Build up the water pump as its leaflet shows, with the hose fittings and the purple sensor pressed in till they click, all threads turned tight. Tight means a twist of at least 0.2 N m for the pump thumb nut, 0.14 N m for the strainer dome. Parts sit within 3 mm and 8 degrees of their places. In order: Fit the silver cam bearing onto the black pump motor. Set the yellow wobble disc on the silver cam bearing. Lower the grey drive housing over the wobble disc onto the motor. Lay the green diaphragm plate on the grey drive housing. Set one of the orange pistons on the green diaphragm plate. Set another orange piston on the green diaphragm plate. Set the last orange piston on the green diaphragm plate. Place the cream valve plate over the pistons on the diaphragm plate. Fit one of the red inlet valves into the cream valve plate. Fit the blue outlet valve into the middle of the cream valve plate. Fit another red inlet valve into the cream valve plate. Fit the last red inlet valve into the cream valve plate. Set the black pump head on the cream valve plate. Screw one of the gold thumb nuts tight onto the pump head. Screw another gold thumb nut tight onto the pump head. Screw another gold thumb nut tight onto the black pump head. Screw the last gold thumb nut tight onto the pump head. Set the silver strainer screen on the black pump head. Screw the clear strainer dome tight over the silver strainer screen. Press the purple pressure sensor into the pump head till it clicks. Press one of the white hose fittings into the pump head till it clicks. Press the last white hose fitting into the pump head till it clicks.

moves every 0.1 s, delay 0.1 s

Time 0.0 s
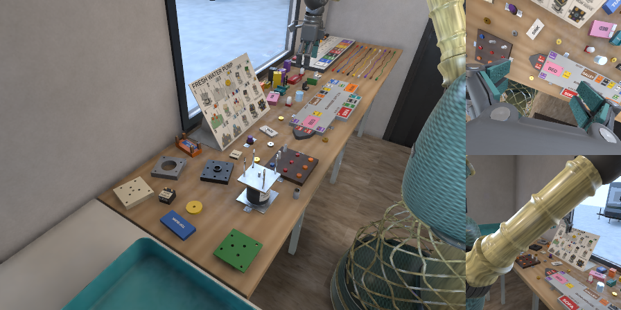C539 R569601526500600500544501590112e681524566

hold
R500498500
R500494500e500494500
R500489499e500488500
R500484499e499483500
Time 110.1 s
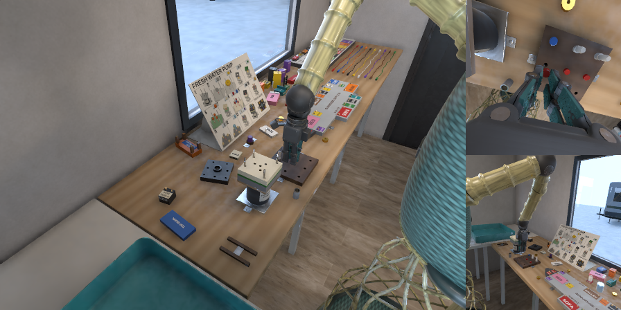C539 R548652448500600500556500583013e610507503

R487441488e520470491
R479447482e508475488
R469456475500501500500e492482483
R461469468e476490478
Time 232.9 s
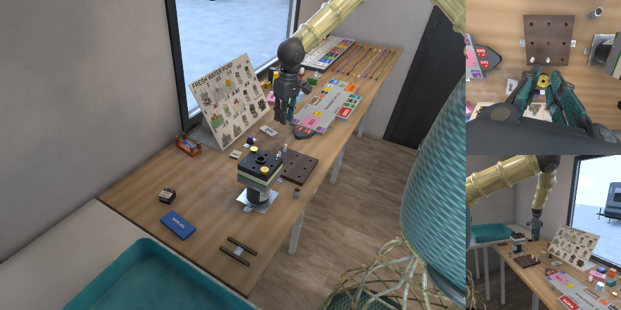C539 R543631471500600501429500430021e635511515

R492490454499453500500e477501493
R492490454499453500500e475501492
R492490452499456500500e473501491
R492491452500463500500e471500489
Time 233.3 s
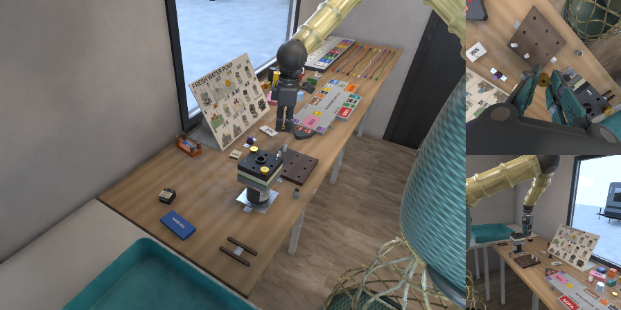C539 R540626451500600500494500400021e625511512

R493494455500473500500
R494498460499482500500
R495503469499489500500
R497509481499495500500
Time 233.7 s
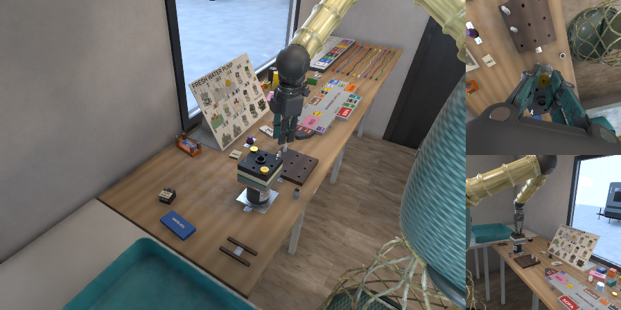C539 R536624431500600501537500407021e612510505

R498511491
R499507497500500500500
R500503499
hold
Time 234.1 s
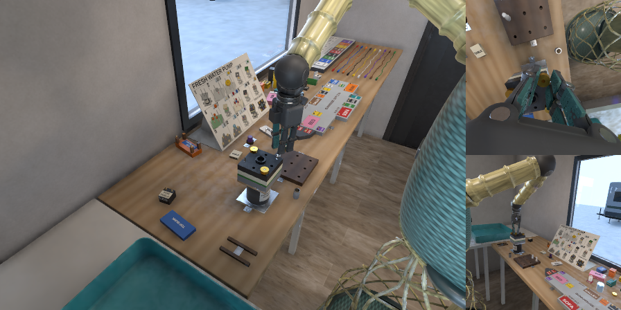C539 R535627426500600500542500409021e606511503

hold
R500500500
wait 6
R499500499e500504502
R496500498
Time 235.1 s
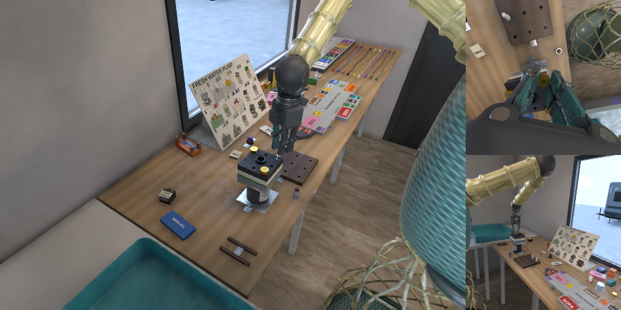C539 R536628426500600500542500409021e606512503

R495501498
R495500498
R495500498
R495500498
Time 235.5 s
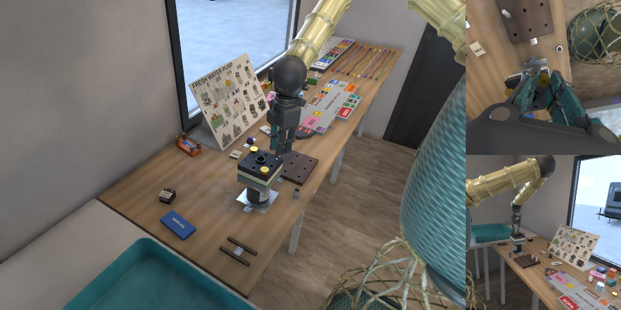C539 R534628425500600500542500409021e604513502

R496501498
R498503499
R499504500
R500504500
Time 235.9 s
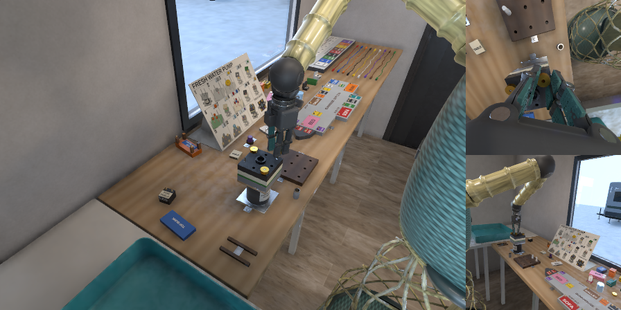C539 R532629424500600500541500409021e603513501

R500504500
R500505499
R500505499
R500504499
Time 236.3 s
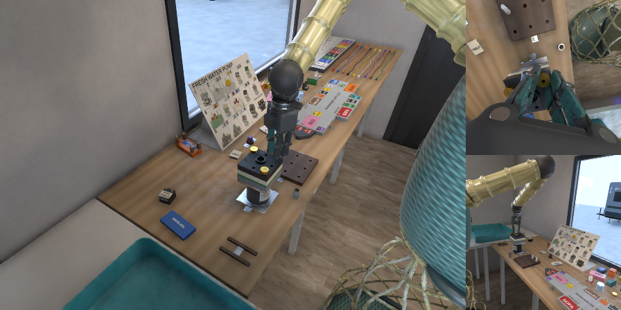C539 R532631424500600500542500409021e602514501

R500503500
hold
hold
R499500500500522500500e499497498
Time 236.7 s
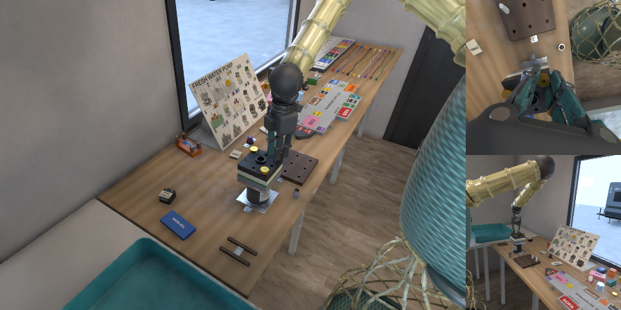C539 R532632424500600500542500409021e601515501

R500500500500544500500
R500500500500551500500e498486491
R500500500500552500500
R500500500500551500500e497485488
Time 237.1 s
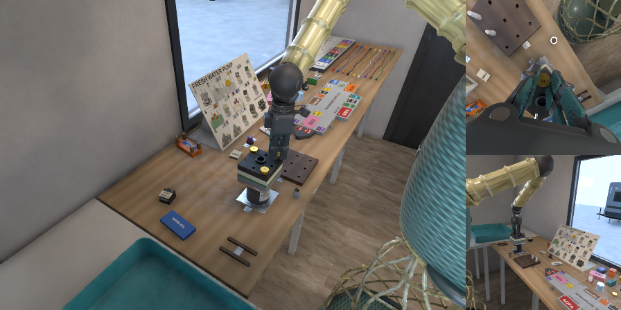C539 R532632424500600500480500402021e600509498

R500500500501551500500e496485488
R500500500501552500500
R500500500501552500500e495481483
R500500500501551500500
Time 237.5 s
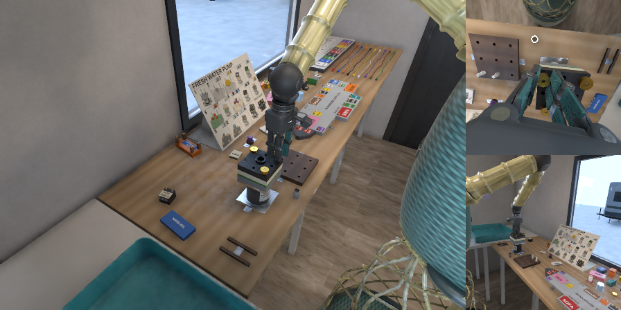C539 R532632424500600499422500437021e599503494

R500500500500551500500
R500500500501552499500e494480478
R500500500501552499500
R500500500501551500500
